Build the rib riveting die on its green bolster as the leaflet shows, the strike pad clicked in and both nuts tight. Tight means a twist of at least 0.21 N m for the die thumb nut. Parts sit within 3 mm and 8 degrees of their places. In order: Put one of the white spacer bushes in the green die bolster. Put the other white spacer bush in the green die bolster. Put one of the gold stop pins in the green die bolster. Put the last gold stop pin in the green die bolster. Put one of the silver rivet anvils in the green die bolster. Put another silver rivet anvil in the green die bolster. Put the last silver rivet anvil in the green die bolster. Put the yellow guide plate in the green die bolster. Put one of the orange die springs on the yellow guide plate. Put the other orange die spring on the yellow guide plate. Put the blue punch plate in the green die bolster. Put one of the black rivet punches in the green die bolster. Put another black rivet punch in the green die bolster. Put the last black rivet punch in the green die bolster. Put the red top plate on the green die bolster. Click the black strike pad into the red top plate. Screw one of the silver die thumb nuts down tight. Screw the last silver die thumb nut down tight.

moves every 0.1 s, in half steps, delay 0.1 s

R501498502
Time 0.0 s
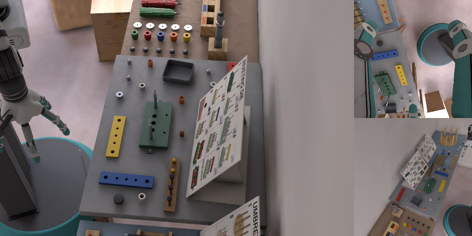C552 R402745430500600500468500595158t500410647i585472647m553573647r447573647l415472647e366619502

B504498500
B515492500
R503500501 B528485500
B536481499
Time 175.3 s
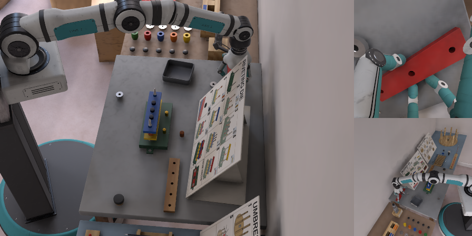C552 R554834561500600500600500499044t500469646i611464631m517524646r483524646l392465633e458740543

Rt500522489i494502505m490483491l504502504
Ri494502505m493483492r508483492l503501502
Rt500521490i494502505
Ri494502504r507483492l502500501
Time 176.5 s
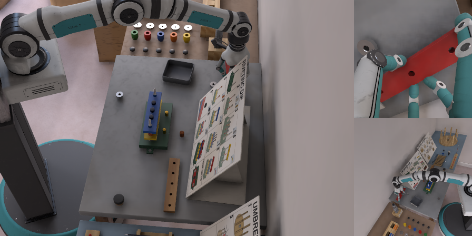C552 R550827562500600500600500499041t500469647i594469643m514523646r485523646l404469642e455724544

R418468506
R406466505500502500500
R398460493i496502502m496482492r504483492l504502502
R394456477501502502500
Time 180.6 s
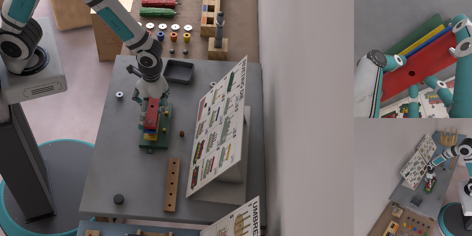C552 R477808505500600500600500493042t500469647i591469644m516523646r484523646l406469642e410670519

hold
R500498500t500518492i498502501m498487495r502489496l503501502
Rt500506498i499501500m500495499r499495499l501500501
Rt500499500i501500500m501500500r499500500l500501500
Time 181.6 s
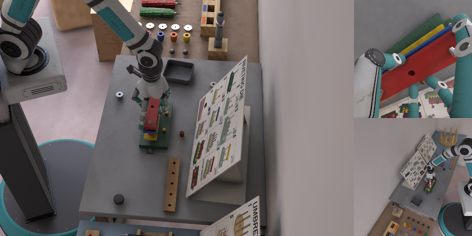C552 R477808504500600500600500493048t500465646i591468644m517526646r482526646l405469641e411670519

Rt500498500i516497490m503503500l488497493
Rt500501500i513497491l488496492
Ri510497492r499500500l492497494
R497494499l495498496
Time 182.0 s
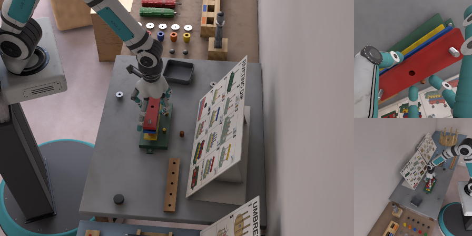C552 R477808504500600500600500493057t500463646i607465634m521530646r479530646l391464633e411670519

R497480499i504499496
R497464499l499500499
R498448496500502500500
R499446489500506500500m500499500r501499500
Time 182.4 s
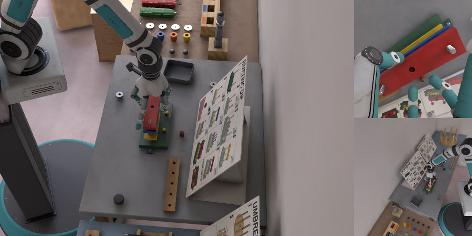C552 R477803504500600500600500492057t500463646i612464629m521530646r478530646l389464631e406668520

R498466470500514500500t500504500m498497500r503496500
R495494446500524500500
R495514420501536502500t500504500m498497500r503496500
R497522401500546500500t500504500m498497500
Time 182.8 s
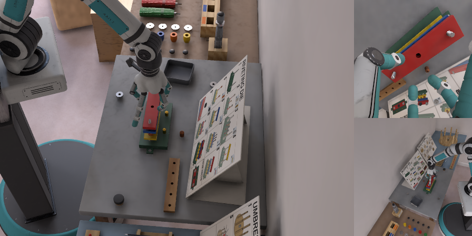C552 R477798496500600500598500479050t500467646i612464629m520527646r481526646l389464631e405668516

R494524391500550500500t500502500m499499500
R488524387498552501500t500508497i499500502m495494498r505493497l501500500
R480526389498554501500t500501500i501500500m499499500r500499500l498499498
R470526392497554499500t500504499i499500502m498497499r502497499l498500498
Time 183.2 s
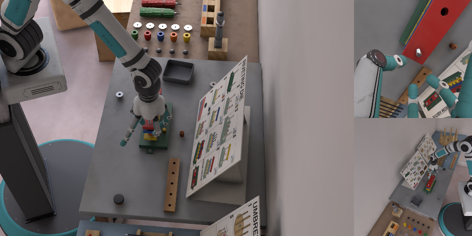C552 R476803476500600501586501448043t500471645i613464629m518525646r483523646l390464632e409671509

R460526395497554499500t500497502i499500500m501501501r498503501l496499496
R451526399497554499500i500499500l496499497
R443526404500554500500i501500499
R437524406500554500500i501500499r499501501l497499497
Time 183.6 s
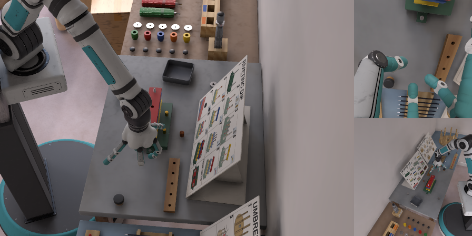C552 R467810450500600501554500416042t500471646i612463629m517524646r483524646l389464631e410676494

R435526412498550501500
R440528421498546501500
R455536442498536501500
R470542463498522501500
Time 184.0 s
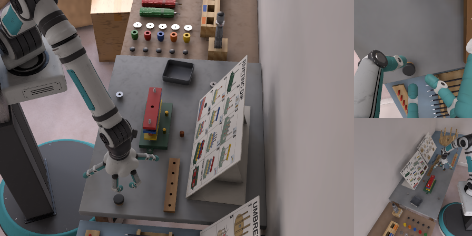C552 R454816432500600501520501402043t500470647i613464629m517524646r482524647l387463629e408681484

R485542483497510499500
R493536495497504499500
R497520499
hold
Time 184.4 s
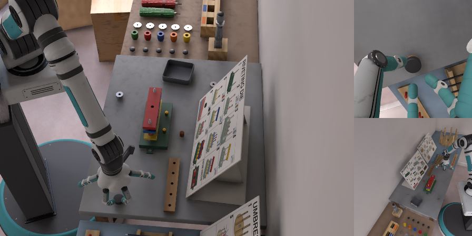C552 R451825428500600500513500401043t500470647i613463629m517524646r482524647l387463629e410685480

R499498503
R499498503500500500500
R499500503
R498510501
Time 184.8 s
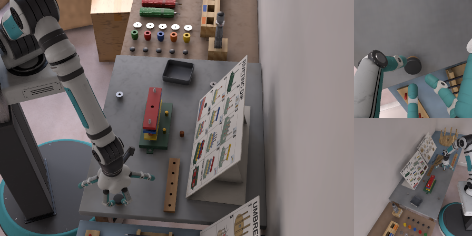C552 R451825428500600500513500401043t500470647i613463629m517524646r482524647l387463629e410685480

R498520501
R498524501
R498522501t500502500m500499500r501498500
R498514501t500505500m498497500r503496500
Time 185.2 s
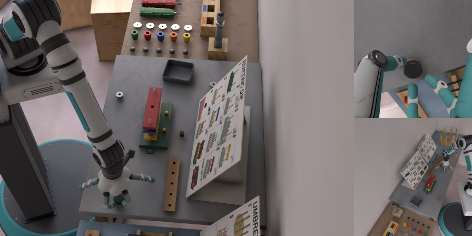C552 R451829428500600500513500401043t500470647i613463629m517524646r482524647l387463629e411687477

Rt500505500r503496500
Rt500505500m497497500r503496500
R499498503t500505500m497497500r503496500
Rt500505500m498497500r503496500
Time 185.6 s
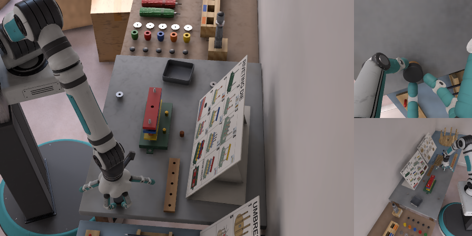C552 R451831428500600500513500401033t500476647i613463629m515521646r485520647l387463629e412688477

Rt500503500m498496500r504496500
Rt500504498m498497499r503496498l501500501
Rt500514492i497501503m493490494r508489493l505501504
Rt500523486i495502505m488484489r512483488l506502505
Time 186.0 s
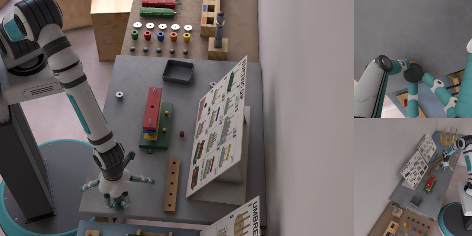C552 R451831428500600500513500401029t500478647i613463629m514519647r487518647l387463629e412688477

Rt500525484i494502505m487483487r513481486l506502505
Rt500524485i494502505m487483488l506502505
Ri494502505l506502505
Ri494502505l506502504
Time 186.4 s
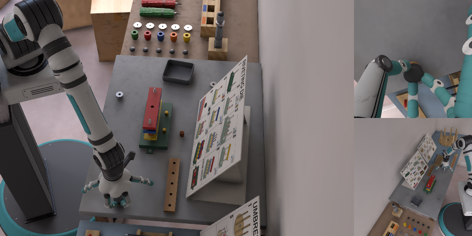C552 R451831428500600500513500401026t500480646i606466635m513518646r488517646l395466636e412688477

R498494501i494502504l506502504
R498480501i494502504l506502504
R500462504i494502504l507502504
R505450518i493502504l507502504
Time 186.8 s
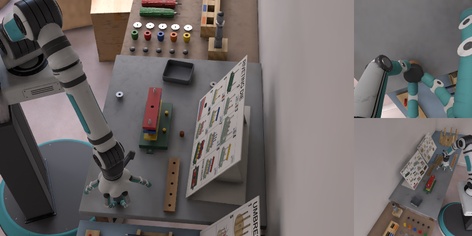C552 R451828428500600500513500401026t500480646i599468640m513518646r487517646l402468641e410686479

R509448536l506502503
R520450562l505502503
R529452588i497501501
R534452604
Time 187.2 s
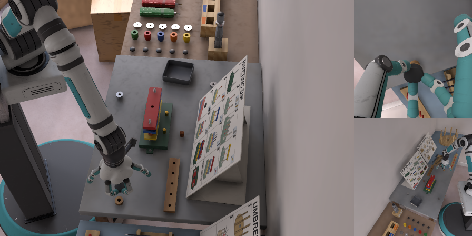C552 R454817437500600500513500401026t500480646i593470644m513518646r487517646l409470644e408677489

R534452608i497501501m487484489
R533452606
R533452606
R534452608
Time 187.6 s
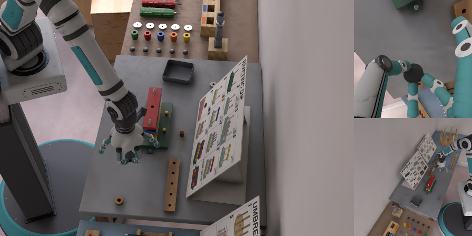C552 R462807460500600499513499401026t500480646i590471645m513518646r487517646l410471645e405670504

R534452608
R533450606
R533452606
R534458604
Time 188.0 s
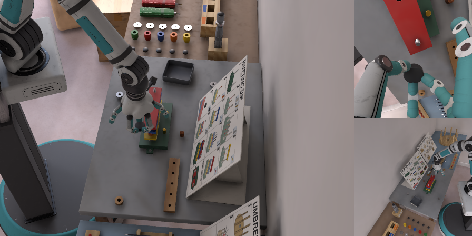C552 R469797483500600499513499401026t500480646i589471645m513518646r487517646l411471645e399666516

R533470597
R527502576
R518532554
R509546527
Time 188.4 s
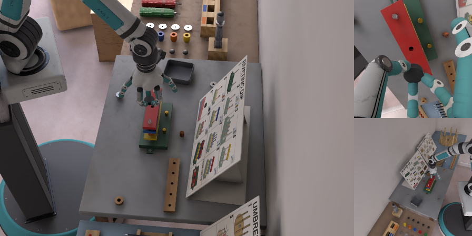C552 R475794502500600499513499401026t500480646i589471645m513518646r487517646l411471645e401666521

R503540510
R500524500
hold
hold
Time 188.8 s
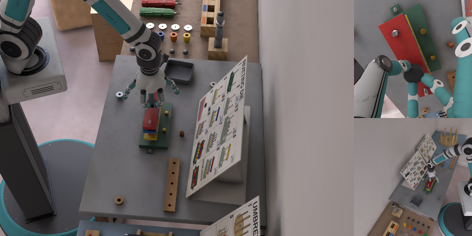C552 R476802505500600500513500401026t500480646i589471645m513518646r487517646l411471645e405667520

hold
R498500501
R498504501
R497508499
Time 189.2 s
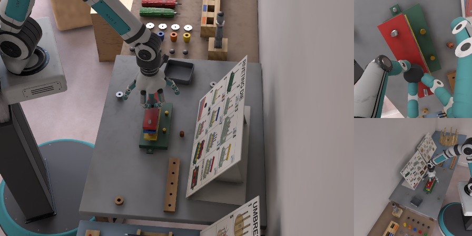C552 R476802505500600500513500401026t500480646i589471645m513518646r487517646l411471645e406667520

R497510499
R497512499
R498516501
hold
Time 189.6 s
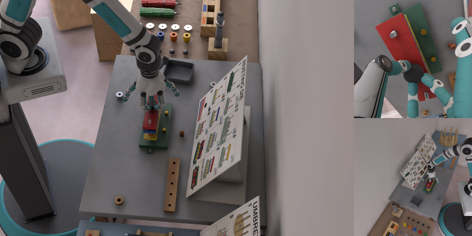C552 R476805505500600500513500401026t500480646i589471645m513518646r487517646l411471645e408668519

hold
hold
hold
R499504498
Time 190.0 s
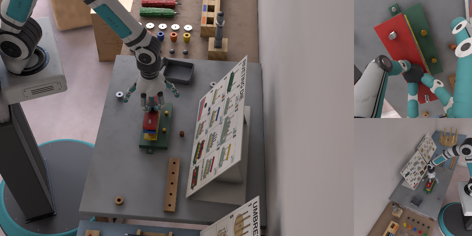C552 R476805505500600500513500401026t500480646i589471645m513518646r487517646l411471645e408668519

R499506498
R497510499
R497512499
R497512499
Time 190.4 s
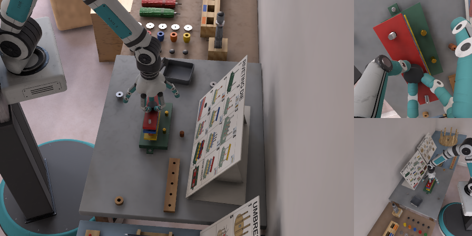C552 R476806505500600500513500401026t500480646i589471645m513518646r487517646l411471645e408669519

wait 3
R497506499
R497502499
R497498499
R499494498
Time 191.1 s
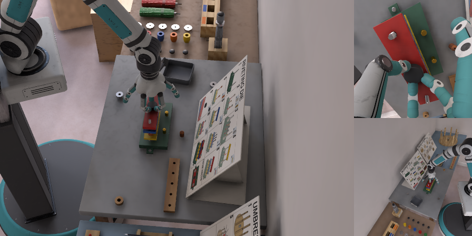C552 R476806505500600500513500401026t500480646i589471645m513518646r487517646l411471645e408669519

R499492498
hold
hold
hold
R498496501
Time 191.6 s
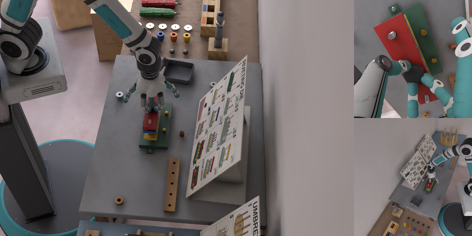C552 R476806505500600500513500401026t500480646i589471645m513518646r487518646l411471645e408669519

Rt500518490m490487491r510485491
Rt500506497m497495497r503495497
Rt500499500m501500500r500500499
Rr500501500
Rm500501500
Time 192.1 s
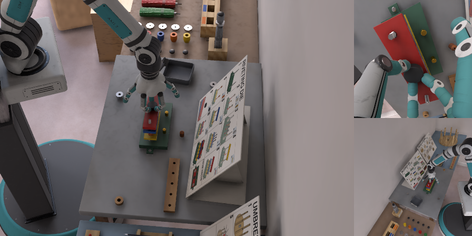C552 R476805505500600500513500401030t500478646i589471645m514520646r486519646l411471645e408668519

Rt500500499m500501500r500500499
Rt500497499m501502499r499502499
Rt500493500i508497496m503504500r497504500l492497496
Ri513496493l487496492
Ri513496492m502502501l487496492
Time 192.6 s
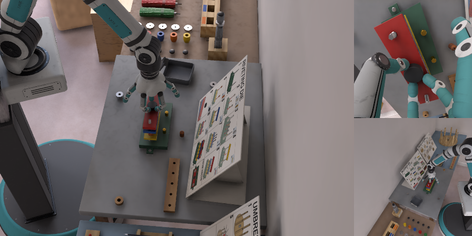C552 R476805505500600500513500401038t500473646i593470643m516523646r484522646l406469643e408668519

Ri513496491l489496492
Ri511496491l489496491
R497496499i508497493l491497493
R497480499i505498496
